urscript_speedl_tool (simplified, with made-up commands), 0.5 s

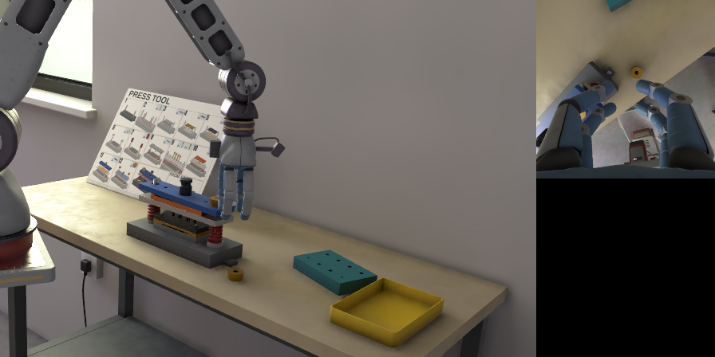R -38 374 1193, 1 100 0, 19 0 -98, 29, tips 18 -23 146, 18 23 146, -18 23 146, -18 -23 146. Camera 1308, 2 25 97, 100 -8 0

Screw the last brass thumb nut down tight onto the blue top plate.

speedl(in_tool([0.012, 0.049, 0.139, 0.01, -0.01, -1.44]), a=5)
rq_move(195)
set_thumb([0.000, 0.000, 0.000])
set_index([0.000, 0.000, 0.000])
set_middle([0.000, 0.000, 0.000])
set_ring([0.000, 0.000, 0.000])
